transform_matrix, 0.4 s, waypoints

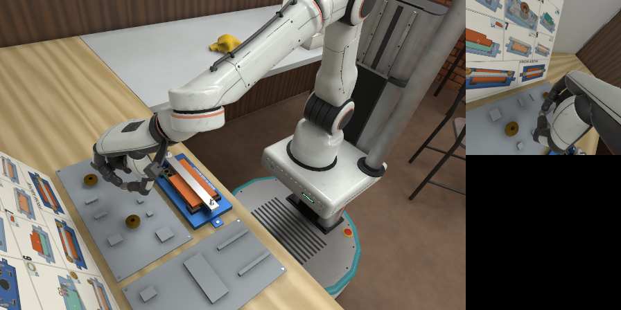R 668 -76 67, 3 -6 -100, 51 -86 6, 3, tips 24 48 155, 26 82 156, 10 63 92, -14 60 82, -31 58 74. Base. Camera 837 396 616, -53 -52 -67, -77 63 12
matrix: 0.861 0.509 0.028 0.668 0.509 -0.859 -0.055 -0.076 -0.004 0.062 -0.998 0.067; gripper: 0.003; thumb: 0.024 0.048 0.155; index: 0.026 0.082 0.156; middle: 0.010 0.063 0.092; ring: -0.014 0.060 0.082; little: -0.031 0.058 0.074
base: 0.000 0.000 0.000

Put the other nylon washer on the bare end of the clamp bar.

matrix: 0.530 0.847 0.042 0.603 0.848 -0.529 -0.032 -0.016 -0.005 0.052 -0.999 0.069; gripper: 0.000; thumb: 0.024 0.050 0.154; index: 0.026 0.079 0.155; middle: 0.010 0.063 0.091; ring: -0.014 0.061 0.082; little: -0.030 0.058 0.075
